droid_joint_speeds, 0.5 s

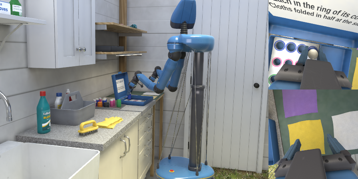R joints 43 10 119 18 -109 -33, 449 -465 112, 44 0 -90, 0 -100 0, 94. L joints -35 24 93 -13 -95 28, 572 -65 86, 43 -2 -90, -5 -100 0, 35. Torso joints 696. Base. Camera -253 2765 538, 26 -96 -14, -96 -26 1

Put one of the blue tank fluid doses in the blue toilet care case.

[0.00, 0.00, 0.00, 0.00, 0.00, 0.00, 0.00, -0.01, -0.01, -0.02, 0.00, 0.02, 0.01, 0.69, 0.000, 0.000, 0.000, 0.000]
